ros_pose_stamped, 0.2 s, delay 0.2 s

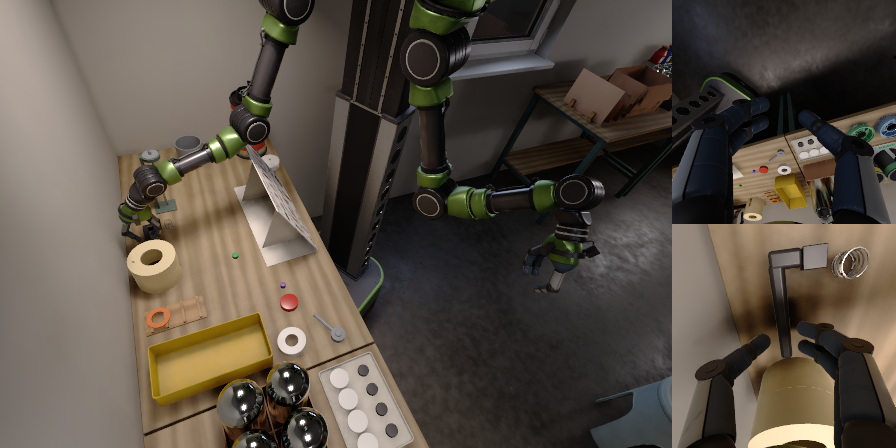R 588 -387 56, 1 0 -100, -89 46 0, 29, tips 0 -24 145, 12 23 146, -12 23 147. L 164 666 354, 0 0 -100, 82 57 0, 32, tips 0 25 145, 12 -24 146, -12 -24 146. Base. Camera 888 500 1041, -58 -33 -74, -59 80 11
right_pose: {position: {x: 0.5879, y: -0.3867, z: 0.0555}, orientation: {x: -0.522, y: 0.853, z: -0.001, w: 0.002}}
right_gripper: {position: 0.0293}
right_thumb: {thumb_x: 0.0000, thumb_y: -0.0237, thumb_z: 0.1452}
right_index: {index_x: 0.0115, index_y: 0.0225, index_z: 0.1464}
right_middle: {middle_x: -0.0115, middle_y: 0.0228, middle_z: 0.1467}
left_pose: {position: {x: 0.1636, y: 0.6657, z: 0.3540}, orientation: {x: 0.464, y: 0.886, z: -0.002, w: 0.000}}
left_gripper: {position: 0.0319}
left_thumb: {thumb_x: 0.0000, thumb_y: 0.0249, thumb_z: 0.1454}
left_index: {index_x: 0.0115, index_y: -0.0241, index_z: 0.1464}
left_middle: {middle_x: -0.0115, middle_y: -0.0241, middle_z: 0.1464}
base: {forward: 0.0000, left: 0.0000, turn_left: 0.000}

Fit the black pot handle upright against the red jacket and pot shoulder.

right_pose: {position: {x: 0.5903, y: -0.3813, z: 0.0244}, orientation: {x: -0.525, y: 0.851, z: -0.001, w: 0.002}}
right_thumb: {thumb_x: 0.0000, thumb_y: -0.0234, thumb_z: 0.1453}
right_index: {index_x: 0.0115, index_y: 0.0233, index_z: 0.1467}
right_middle: {middle_x: -0.0115, middle_y: 0.0230, middle_z: 0.1468}
left_pose: {position: {x: 0.1637, y: 0.6655, z: 0.3540}, orientation: {x: 0.464, y: 0.886, z: -0.002, w: 0.001}}
left_thumb: {thumb_x: 0.0000, thumb_y: 0.0252, thumb_z: 0.1451}
left_index: {index_x: 0.0115, index_y: -0.0240, index_z: 0.1461}
left_middle: {middle_x: -0.0115, middle_y: -0.0235, middle_z: 0.1463}
base: {forward: 0.0000, left: 0.0001, turn_left: 0.000}
